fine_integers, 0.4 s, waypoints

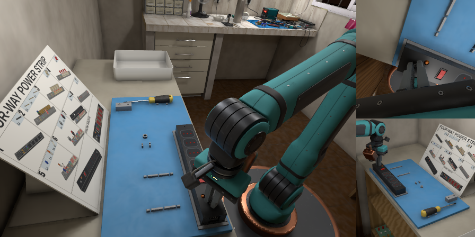R 459 221 64, 0 0 -100, 67 -74 0, 8. Camera 602 490 514, -12 -78 -61, -99 9 9
45865,22089,6390,29323,11261,-30,769

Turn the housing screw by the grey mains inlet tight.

45927,22157,6199,27305,15528,-48,2269
